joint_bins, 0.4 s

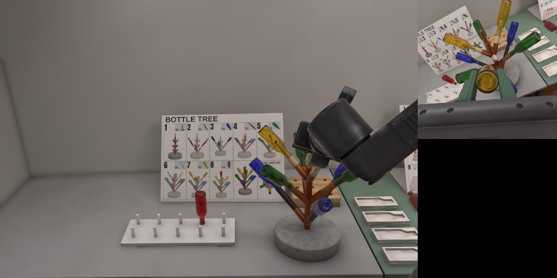R joints -36 1 133 -65 67 148, 369 -39 355, 50 -67 -55, -87 -42 -27, 32. Torso joints 491. Base. Camera -10 685 712, 64 -67 -37, -73 -68 -5

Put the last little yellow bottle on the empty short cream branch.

133 113 135 124 131 121 51 128 128 128 128
